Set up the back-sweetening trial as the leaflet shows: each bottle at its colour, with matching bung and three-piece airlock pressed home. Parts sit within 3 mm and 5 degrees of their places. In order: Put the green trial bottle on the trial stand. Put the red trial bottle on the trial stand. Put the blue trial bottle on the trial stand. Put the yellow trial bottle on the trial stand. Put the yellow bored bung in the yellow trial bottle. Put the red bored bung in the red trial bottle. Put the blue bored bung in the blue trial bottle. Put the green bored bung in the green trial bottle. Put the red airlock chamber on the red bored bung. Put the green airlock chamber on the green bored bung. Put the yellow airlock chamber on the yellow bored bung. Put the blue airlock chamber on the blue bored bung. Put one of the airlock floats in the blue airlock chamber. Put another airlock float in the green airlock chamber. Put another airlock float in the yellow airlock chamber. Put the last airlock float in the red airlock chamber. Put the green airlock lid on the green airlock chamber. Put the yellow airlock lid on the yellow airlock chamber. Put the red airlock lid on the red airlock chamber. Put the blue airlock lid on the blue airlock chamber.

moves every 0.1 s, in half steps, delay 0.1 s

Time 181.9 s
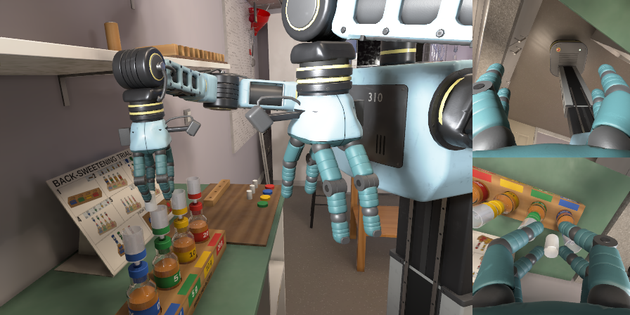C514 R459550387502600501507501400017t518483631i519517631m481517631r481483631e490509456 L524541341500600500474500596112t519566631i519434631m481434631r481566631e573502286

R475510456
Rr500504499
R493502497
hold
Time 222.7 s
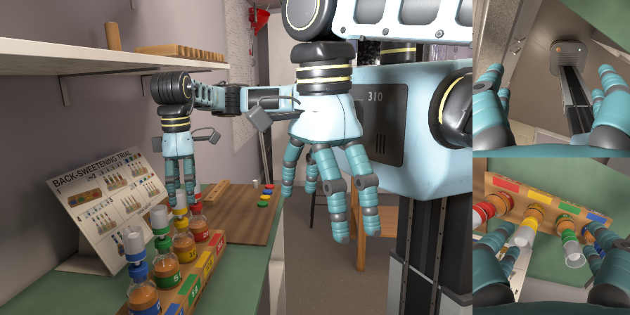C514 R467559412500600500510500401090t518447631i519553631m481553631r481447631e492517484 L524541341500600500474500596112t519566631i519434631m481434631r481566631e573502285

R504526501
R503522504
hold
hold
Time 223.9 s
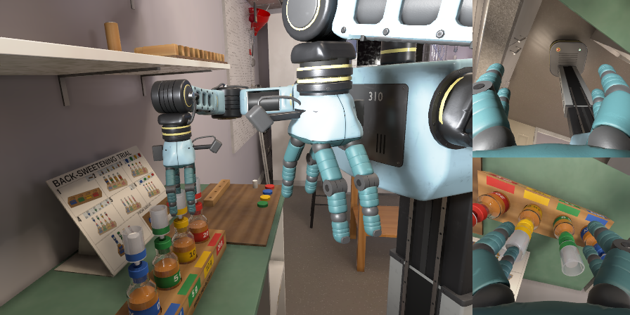C514 R467563411500600500510500401090t518447631i519553631m481553631r481446631e492519483 L524541341500600500474500596112t519566631i519434631m481434631r481566631e573502285

R502492502
hold
R502496502
Rr500499500
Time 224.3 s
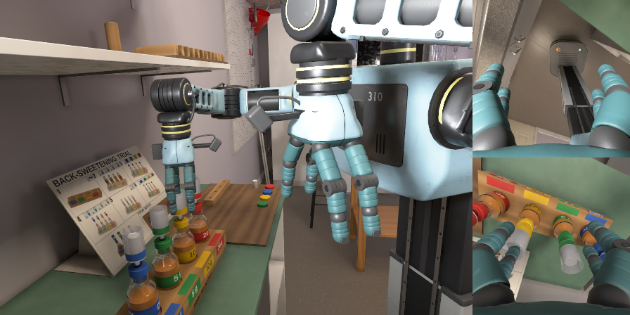C514 R467563411500600500511500401090t518447631i519553631m481553631r481448632e492518483 L524541341500600500474500596112t519566631i519434631m481434631r481566631e573502285

hold
hold
R502486502
R503472506
R512466528
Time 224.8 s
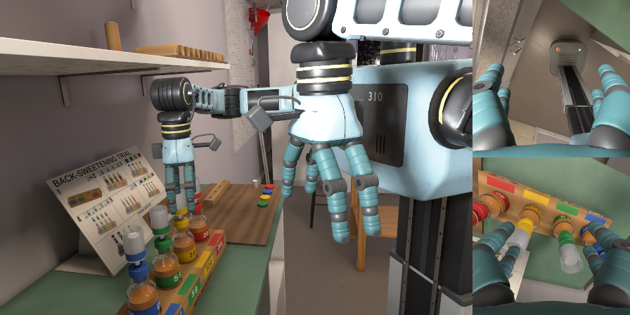C514 R467562411500600500511500401090t518447631i519553631m481553631r481447632e492518483 L524541341500600500474500596112t519566631i519434631m481434631r481566631e573502285

R522468559t500505500i500495500m500495500r500504500
R534480593t500511500i500489500m500489500r500511500
R544490620t500511500i500489500m500489500
R549500637t500511500i500489500m500489500r500510500
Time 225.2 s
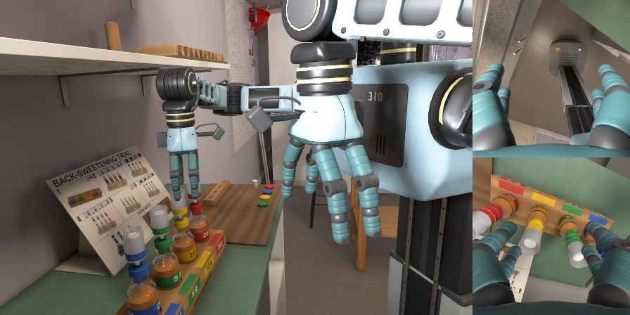C514 R469557418499600500511500401081t518452631i519549631m481549632r481451632e494517490 L524541341500600500474500596112t519566631i519434631m481434631r481566631e573502285

R550506643t500511500i500489500m500489500r500510500
R550514645t500512500i500489500m500489500r500511500
R550520643t500512500i500488500m500489500r500511500
R550526641t500505500i500488500m500488500r500512500
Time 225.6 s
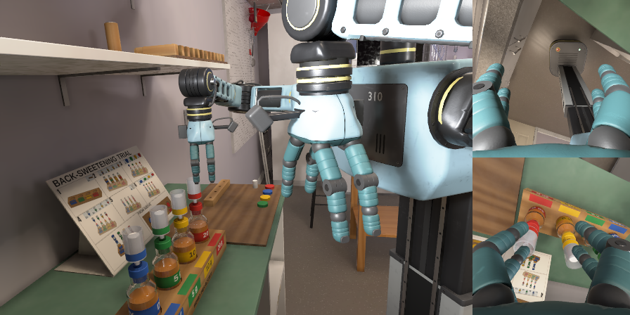C514 R477558440499600499511499401053t518466631i519536631m481536632r481463632e506518510 L524541342500600500474500596112t519566631i519434631m481434631r481566631e573502285

R550532641t500506500i500494500m500494500r500506500
R549540639i500495499m500495499r500506499
R547546638502502498500t500505499i500494498m500494498r500506498
R545552636t500509497i500486496m500486496r500514496e642492548
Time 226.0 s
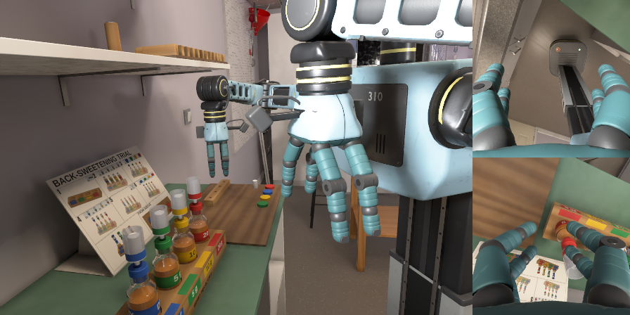C514 R484563463499600499511499401035t518475631i519526631m481526632r481473632e528517526 L524541342500600500474500596112t519566631i519434631m481434631r481566631e573502285

R542556634t500499500i500500501m500499500r500501500
R542558632502502500500t500497501i500503501m500503501
R544558632
R544554632502504500500
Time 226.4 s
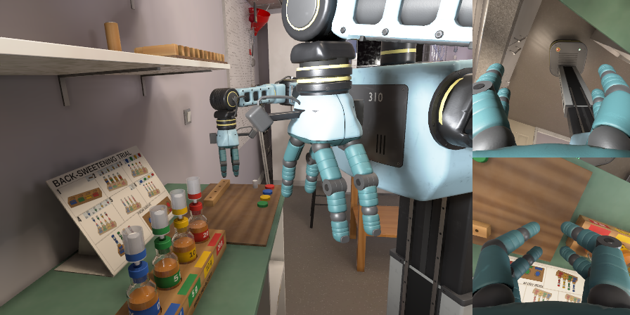C514 R491572485500600499510499400028t518477631i519521631m481521630r481478630e551516533 L524541342500600500474500596112t519566631i519434631m481434631r481566631e572503285

R544552634e600486493
R543548636e588490489
R545546636e573490486
R545544638e562490486
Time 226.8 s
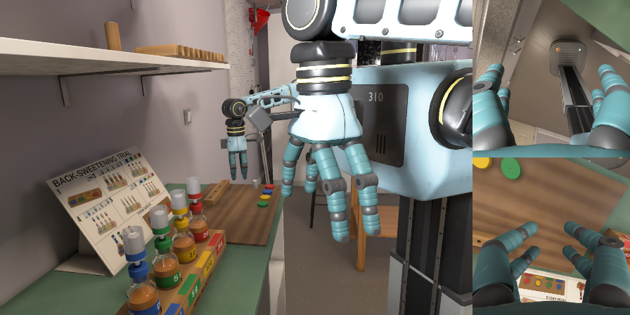C514 R497581507500600499508499400031t518476631i519523631m481523631r481476631e569513532 L524540342500600500474500596112t519566631i519434631m481434631r481566631e572502285

R545542638502502502500e548496487
R543542638e537498489
R543542638e523506493
R543544638e508510498
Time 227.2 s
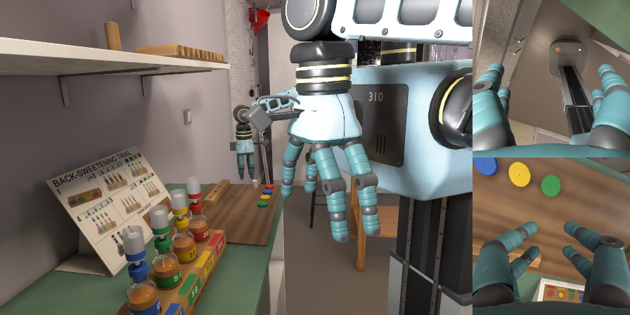C514 R504588530500600499508499400031t518476631i519523631m481524631r481476631e578512530 L524541342500600500474500596112t519566631i519434631m481434631r481566631e572503285

R543544636e498514502
R543546636e491516504
R540546635e477522508
R539544627504502499500e471524510
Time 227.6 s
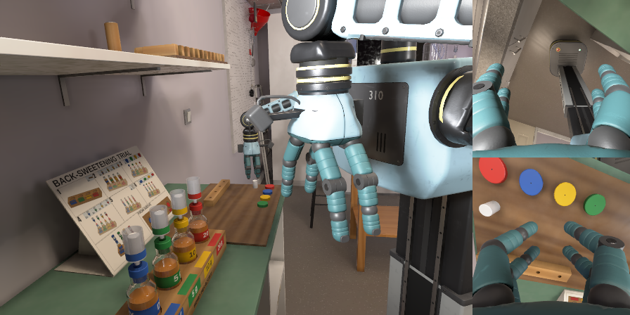C514 R511596552500600498507498400031t518476631i519523631m481524631r481476631e579514530 L524541342500600500474500596112t519566631i519434631m481434631r481566631e572502285

R535542618e465526511
R530536602
R522530583
R515518554
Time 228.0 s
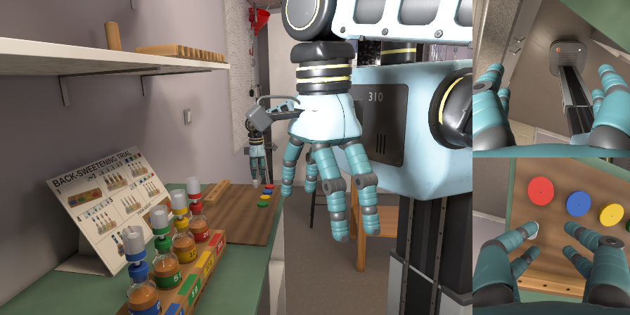C514 R517603572500600499507499400031t518476631i519523631m481524631r481476631e574518531 L524541342500600500474500596112t519566631i519434631m481434631r481566631e572503285

hold
hold
hold
hold
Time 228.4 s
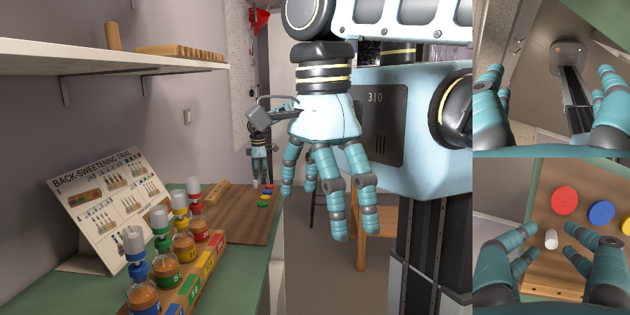C514 R519606579500600499506499400031t518476631i519523631m481524631r481476631e570520532 L523540342500600500474500596112t519566631i519434631m481434631r481566631e572503285

hold
hold
hold
R499498496
hold
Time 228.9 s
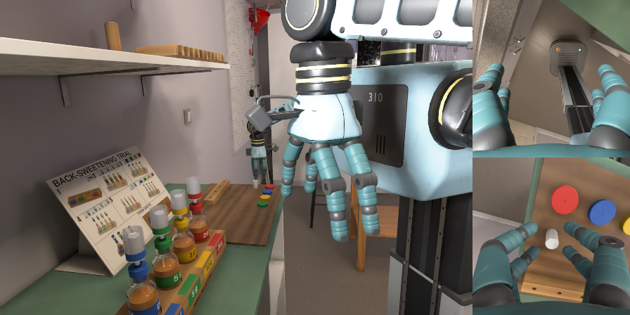C514 R518606579500600500506500400031t518476631i519523631m481524631r481476631e570520532 L524540342500600500474500596112t519566631i519434631m481434631r481566631e572503285

hold
hold
hold
R502512500
R500526500
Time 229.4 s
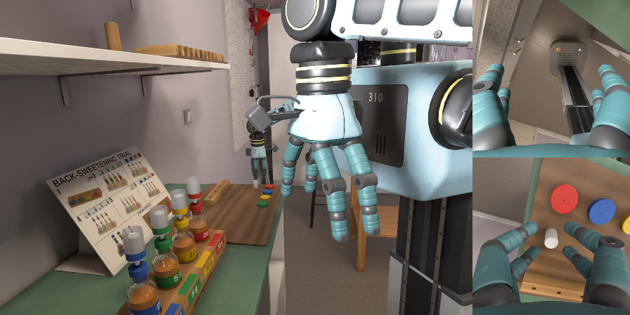C514 R518606579500600500506500400031t518476631i519523631m481524631r481476631e570520532 L524541342500600500474500596112t519566631i519434631m481434631r481566631e572503285

R500530500
R500526500t500505500i500496500m500495500r500505500
R502518500
R502510498t500505500i500496500
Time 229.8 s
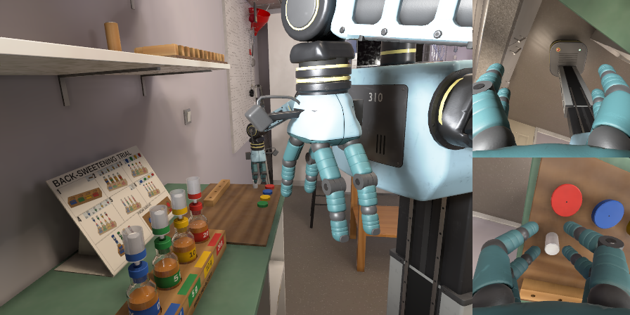C514 R518611579500600500506500400028t518478631i519522631m481522631r481478631e568521532 L523541342500600500474500596112t519566631i519434631m481434631r481566631e572503285

Rt500504500i500496500m500496500r500504500
Rt500508498i500490497m500489497r500511497
Rt500501500i500498500m500498500r500502500
Rt500507498i500491497m500490497r500510497
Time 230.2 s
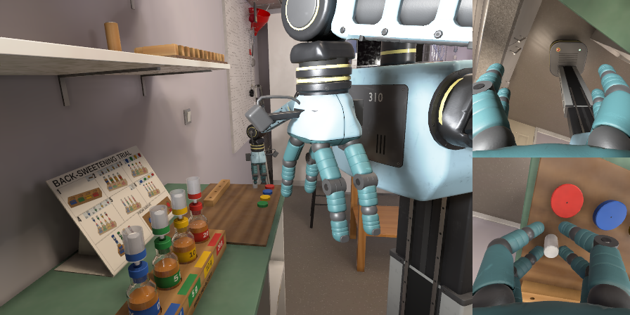C514 R518612579500600500506500400013t518485630i519515630m481517631r481483631e567522532 L524541342500600500474500596112t519566631i519434631m481434631r481566631e572503285

Rt500498501i500503502m500500501r500500501
hold
Rt500496501
Rr500501500
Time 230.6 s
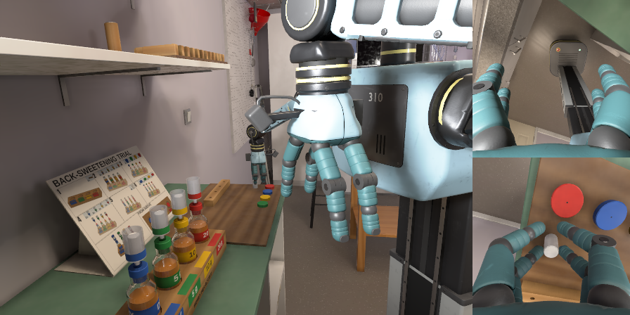C514 R518612579500600500506500400015t518485631i519516631m481518632r481482632e567522532 L524541342500600500474500596112t519566631i519434631m481434631r481566631e572503285

Rr500502499
Rm500499499
R504498499r500502499
hold
hold
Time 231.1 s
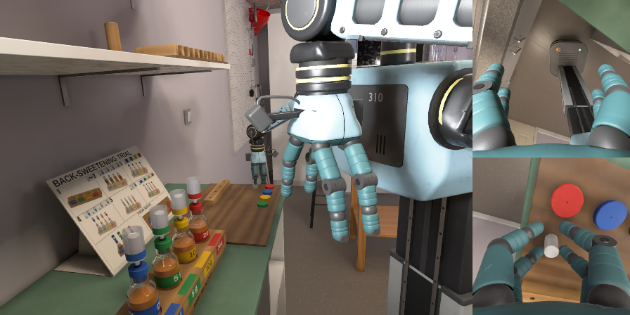C514 R518612579500600500506500400017t518483631i519517631m481518631r481483631e567522532 L524541342500600500474500596112t519566631i519434631m481434631r481566631e572503285

R504498497m500498499r500502499
R504492497
R502482498
R497466484r500502500
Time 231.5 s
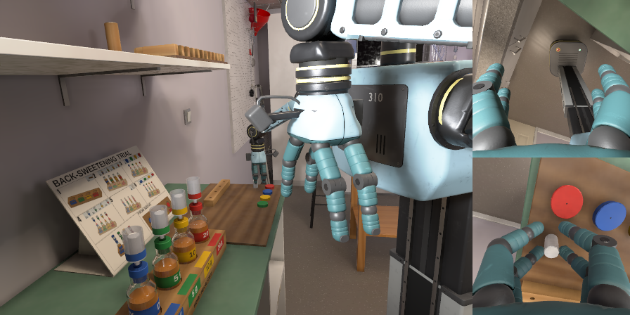C514 R518611579500600500506500400017t518483631i519517631m481518631r481483631e568522532 L524541342500600500474500596112t519566631i519434631m481434631r481566631e572503285

R488454461m500498500e528482497
R479446433m500497500e540476494
R470440408e539474492 Le502496500
R465438391e533470492
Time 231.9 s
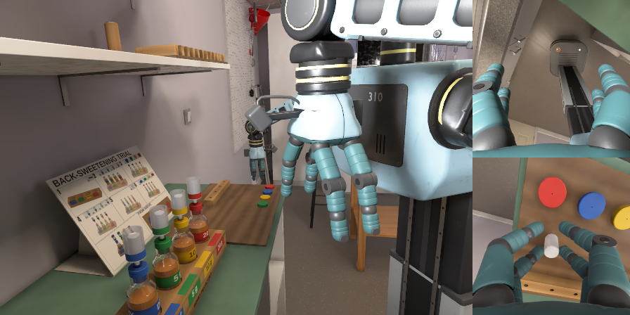C514 R516604573500600500506500400017t518483631i519517631m481517631r481483631e572519532 L524540342500600500474500596112t519566631i519434631m481434631r481566631e572503285

R459438382r500503499e525474493
R458440376e515480495
R457440374m500497499
R457442374
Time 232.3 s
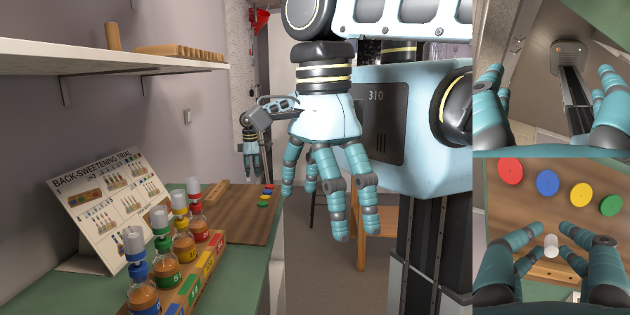C514 R509594554500600501506501400017t518483631i519517631m481517631r481483631e577514530 L524541342500600500474500596112t519566631i519434631m481434631r481566631e572502285

R457442374
R457444372e485496505
R457444372r500503499e473502507
R457442374e463506509
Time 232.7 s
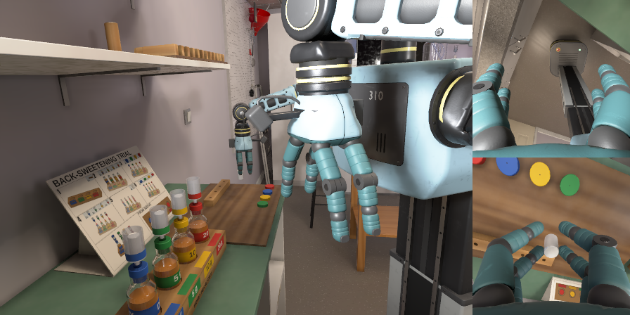C514 R501585534500600501506501400017t518483631i519517631m481517631r481483631e576512530 L524541342500600500474500596112t519566631i519434631m481434631r481566631e572502285

R457442374
R457442374
R459444371
R459444371
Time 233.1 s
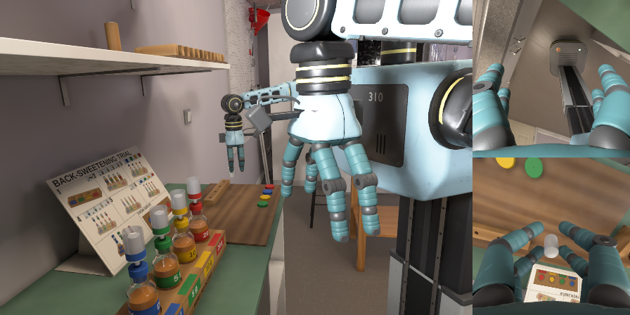C514 R494576513500600501506501400017t518483631i519517631m481517631r481483631e569512532 L523541342500600500474500596112t519566631i519434631m481434631r481566631e572502286

R459444371m500497498r500504499
R459440373
R460438375
R460436377
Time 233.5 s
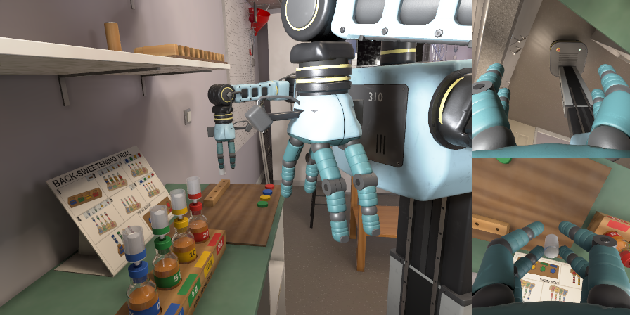C514 R487566493500600501506501400017t518483631i519517631m481517631r481483631e554514533 L523541342500600500474500596112t519566631i519434631m481434631r481566631e572502286

R462436377
R462438375
R461442373m500496500
R461454373e375502433 Le500500500
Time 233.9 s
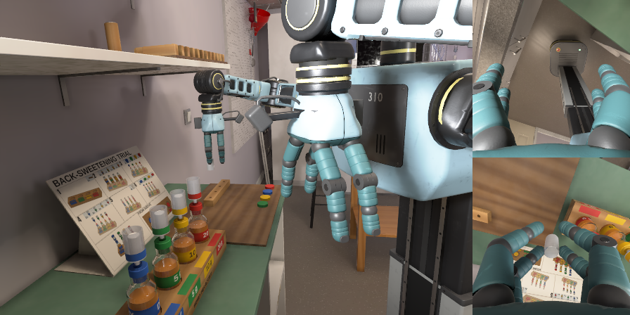C514 R480556473500600501506501400017t518483631i519517631m481517630r481483631e534517529 L523541342500600500474500596112t519566631i519434631m481434631r481566631e572502286

R462468379
R467484394
R473498414
R482504438
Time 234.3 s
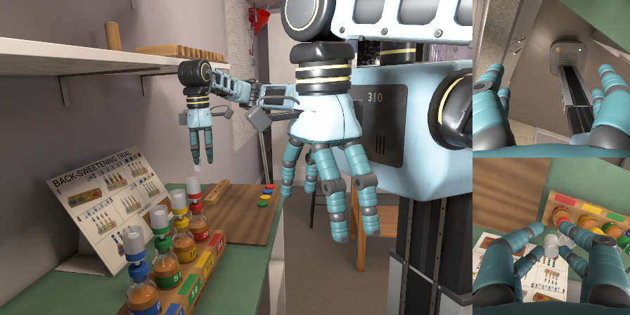C514 R473551454501600501506501400017t518483631i519517631m481517631r481483631e514517517 L523541341500600500474500596112t519566631i519434631m481434631r481566631e573502286

R491506465
hold
hold
hold
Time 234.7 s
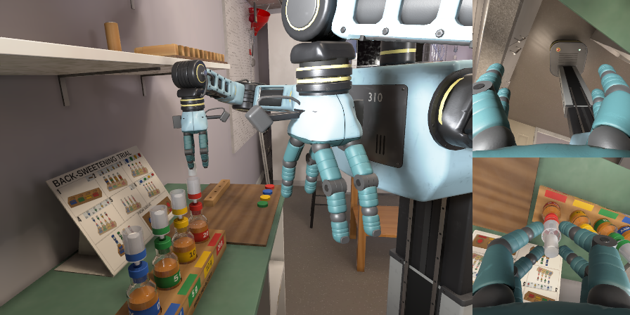C514 R471552448500600500506500400017t518483631i519517631m481517631r481483631e508517512 L524541342500600500474500596112t519566631i519434631m481434631r481566631e573502285

hold
Rm500495498
hold
hold
R500498502
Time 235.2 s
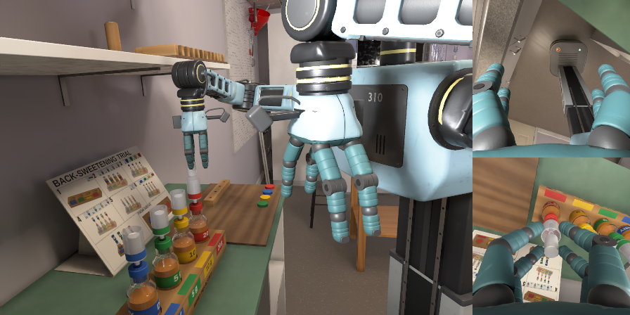C514 R471552448500600500506500400017t518483631i519517631m481517631r481483631e508517512 L524541342500600500474500596112t519566631i519434631m481434631r481566631e573502285

hold
hold
Rm500496499
hold
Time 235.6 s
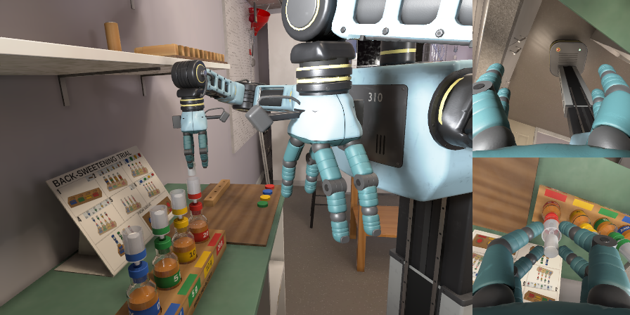C514 R471552448500600500506500400017t518483631i519517631m481517631r481483631e508517512 L524541342500600500474500596112t519566631i519434631m481434631r481566631e573502285

hold
R504502499502498500500r500504498
R504506499
R504516499504500499500
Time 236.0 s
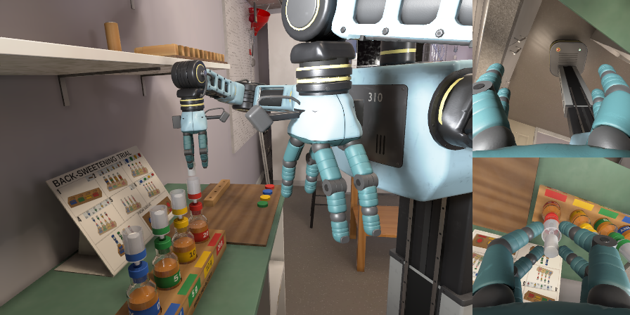C514 R471553448500600500507500400017t518483631i519517631m481517631r481483631e508517512 L524541342500600500474500596112t519566631i519434631m481434631r481566631e573502285

R504526499
R504532499r500504499
R502532502
R502528502
